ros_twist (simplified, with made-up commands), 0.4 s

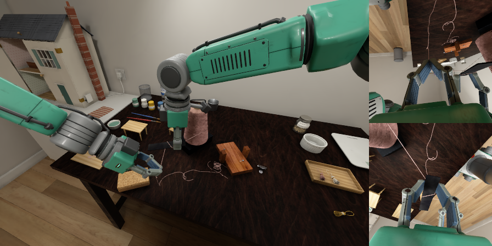R 463 70 190, -1 3 -100, -99 -16 0, 27. L 378 116 154, 12 -73 -67, 99 16 0, 0. Base. Camera 130 12 514, 80 8 -60, 11 -99 0

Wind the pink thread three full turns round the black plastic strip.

right_twist: {linear: {x: 0.010, y: -0.038, z: 0.071}, angular: {x: 0.00, y: 0.00, z: 0.00}}
right_gripper: {position: 0.018}
left_twist: {linear: {x: -0.023, y: -0.062, z: 0.035}, angular: {x: -0.07, y: -0.01, z: 0.00}}
left_gripper: {position: 0.000}
cmd_vel: {linear: {x: 0.000, y: 0.000}, angular: {z: 0.000}}
